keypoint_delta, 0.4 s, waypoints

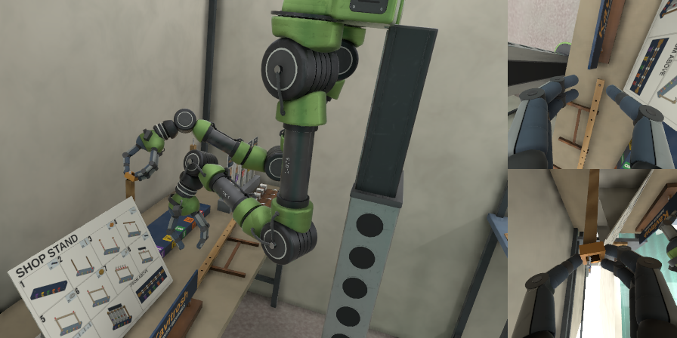R -326 473 1113, -29 68 -67, 95 12 -29, 27, tips 0 -23 145, 12 24 146, -12 19 146. L -121 615 964, 25 93 -25, -95 28 12, 40, tips 0 29 146, 12 -28 147, -12 -28 146. Base. Camera 794, 4 36 93, 99 -10 0

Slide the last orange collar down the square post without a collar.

R482495492530518504502510512t500506499i500491497m500498499 L500500499504499502496501503t500500500i500500500m500500500 B500499500
